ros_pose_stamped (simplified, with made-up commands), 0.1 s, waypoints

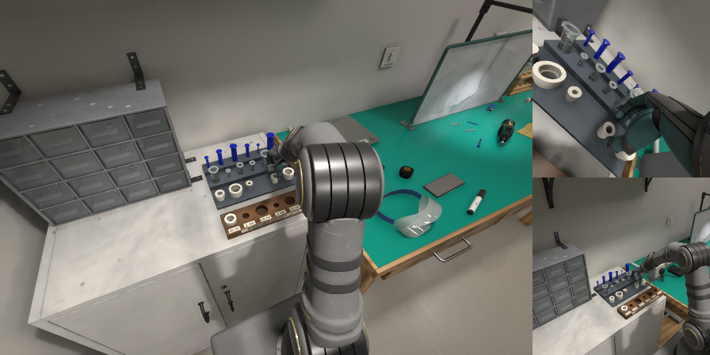R 513 -130 50, 0 0 -100, 100 -1 0, 34, tips 13 16 105, 20 63 105, 5 63 105. Base. Head -24 46. Camera 13 126 603, 63 -28 -72, -41 -91 0
pose: {position: {x: 0.5133, y: -0.1297, z: 0.0499}, orientation: {x: 0.710, y: 0.704, z: 0.001, w: 0.001}}
gripper: {position: 0.0337}
thumb: {thumb_x: 0.0127, thumb_y: 0.0164, thumb_z: 0.1046}
index: {index_x: 0.0197, index_y: 0.0629, index_z: 0.1049}
middle: {middle_x: 0.0051, middle_y: 0.0626, middle_z: 0.1054}
base: {forward: 0.0000, left: 0.0000, turn_left: 0.000}
head: {pan: -0.420, tilt: 0.803}

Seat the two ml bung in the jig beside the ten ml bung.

pose: {position: {x: 0.5156, y: -0.1293, z: 0.0328}, orientation: {x: 0.706, y: 0.708, z: 0.003, w: -0.001}}
gripper: {position: 0.0322}
thumb: {thumb_x: 0.0128, thumb_y: 0.0183, thumb_z: 0.1046}
index: {index_x: 0.0197, index_y: 0.0619, index_z: 0.1049}
middle: {middle_x: 0.0051, middle_y: 0.0611, middle_z: 0.1054}
base: {forward: 0.0008, left: 0.0000, turn_left: 0.000}
head: {pan: -0.411, tilt: 0.794}
